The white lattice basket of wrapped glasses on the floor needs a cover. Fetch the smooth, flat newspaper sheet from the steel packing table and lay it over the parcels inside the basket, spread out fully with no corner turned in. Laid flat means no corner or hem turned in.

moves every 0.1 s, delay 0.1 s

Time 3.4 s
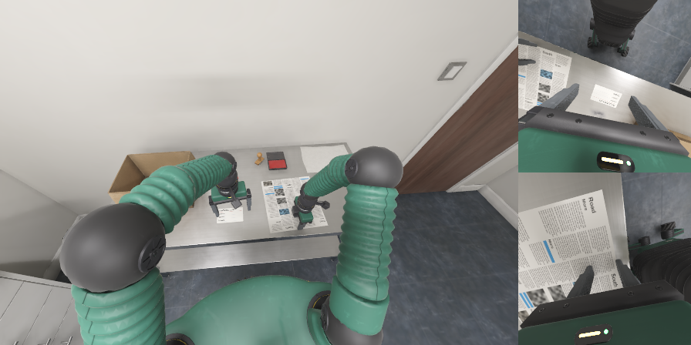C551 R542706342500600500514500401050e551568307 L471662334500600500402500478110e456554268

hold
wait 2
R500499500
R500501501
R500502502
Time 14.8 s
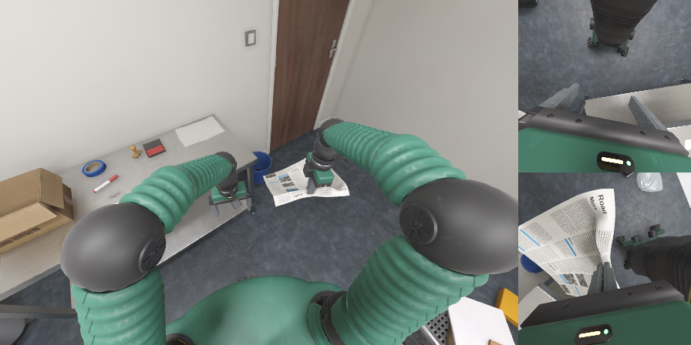C551 R543642344500600500514500401002e547545270 L471662334500600499402500478110e455554268

B437465442
B437465442
B438466442
B439466443
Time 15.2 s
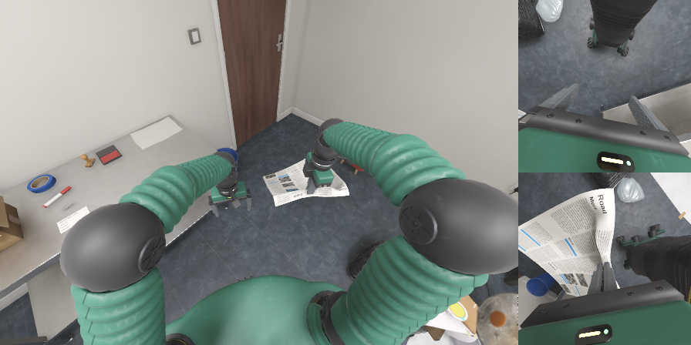C551 R542642344500600500514500401002e546545270 L471662334500600500402499478110e455554268

B441467445
B443468447
B445469449
B447470451
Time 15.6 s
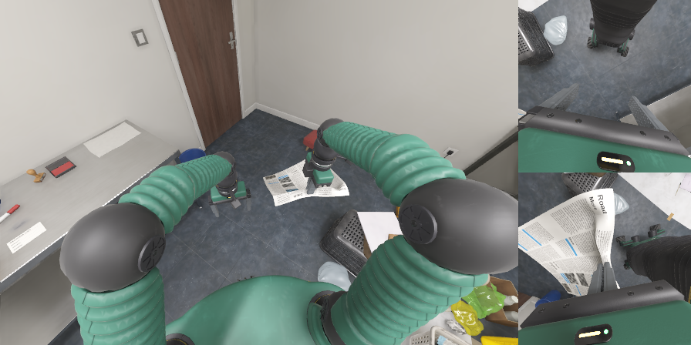C551 R542642344500600500514500401002e546545271 L471662334500600500402499478110e455554268

B450471453
B453473456
B456475459
R498498499 B460477462
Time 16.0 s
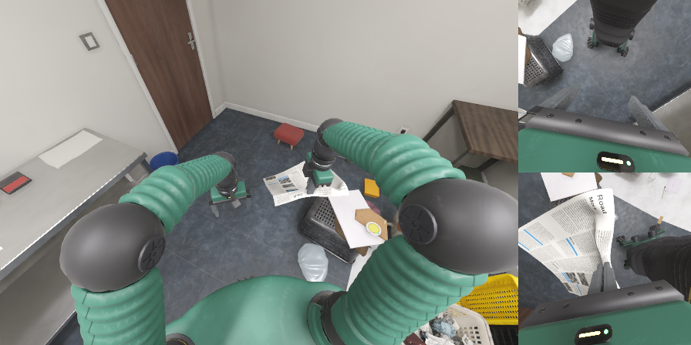C551 R542642344500600500514500401002e546545271 L470662334499600500402499478110e454554268

B464478466
B468481470
B472483474
B476486477
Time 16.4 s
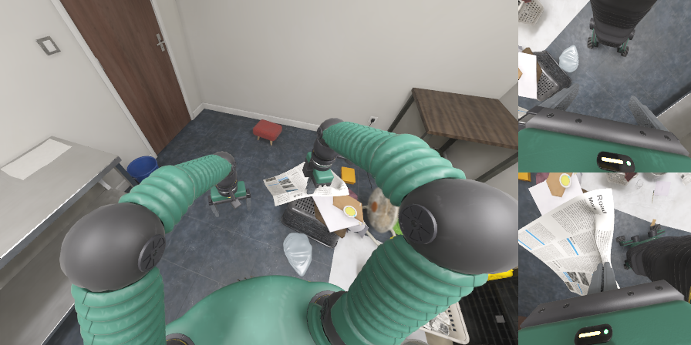C551 R542642344500600500514500401002e546545271 L470662334500600500402499478110e454554269

B480488481
B485491486
B490494491
B494497495
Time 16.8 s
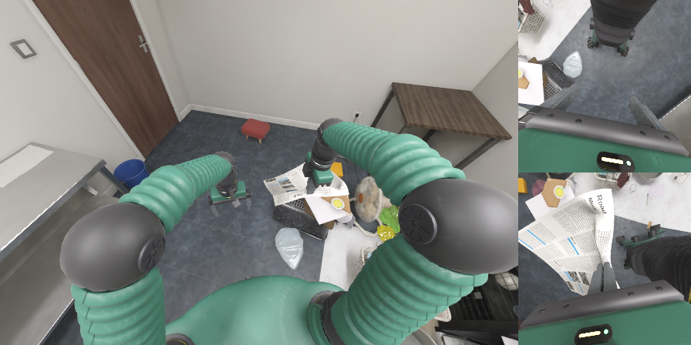C551 R542642344500600500514501401002e546545271 L470662335500600500402500478110e454554269

B498496496
B503489489
B507476476
B510463463
